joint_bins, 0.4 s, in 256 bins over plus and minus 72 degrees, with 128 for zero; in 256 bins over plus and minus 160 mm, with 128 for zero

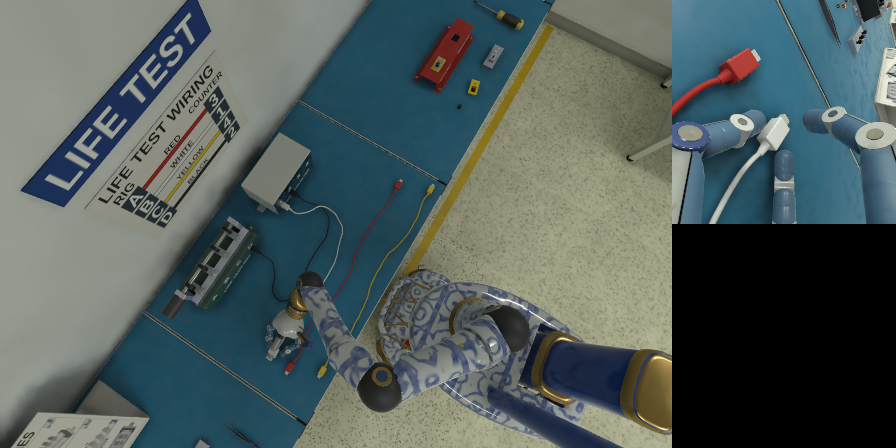R joints -53 73 -57 96 121 94 -73, 542 333 23, 4 85 -53, 88 21 42, 35, tips 0 -25 147, 23 13 146, -22 13 147. Torso joints 534. Base. Camera 439 149 1139, 11 -21 -97, -89 -46 0

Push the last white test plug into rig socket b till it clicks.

128 129 129 128 128 128 128 21 128 136 126 120 123 125 137 123 125 128 128 128 128
